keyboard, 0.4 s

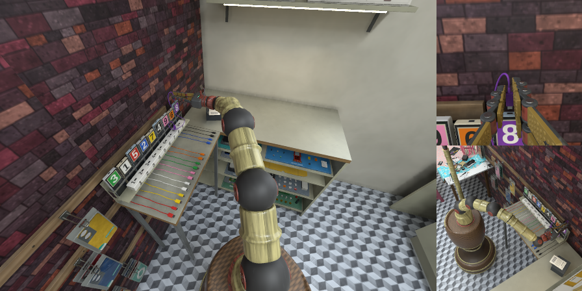R -254 522 916, -95 1 31, 31 -1 95, 11. Base. Camera 765, 0 72 70, 100 0 0

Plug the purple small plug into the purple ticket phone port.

> f12 s1 x11
